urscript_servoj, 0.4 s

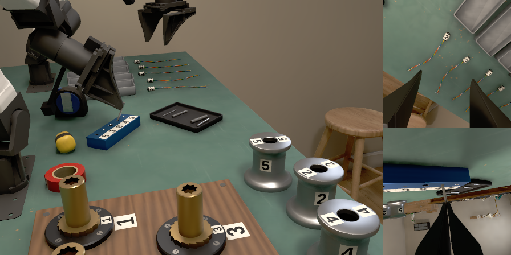R joints 66 -16 143 33 142 63, 256 -135 58, 81 -13 -58, 14 99 -3, 3. L joints 22 27 68 84 90 52, 388 133 134, 2 0 -100, -50 87 -1, 75. Camera 227 -897 329, 22 89 -40, 97 -25 -3
servoj([1.1445, -0.2867, 2.4934, 0.5829, 2.4815, 1.0985]) # right
rq_move(243) # right
servoj([0.3794, 0.4690, 1.1884, 1.4635, 1.5775, 0.8997]) # left
rq_move(0) # left

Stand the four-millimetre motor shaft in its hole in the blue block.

servoj([1.2132, -0.2824, 2.5294, 0.5659, 2.5761, 1.1572]) # right
rq_move(246) # right
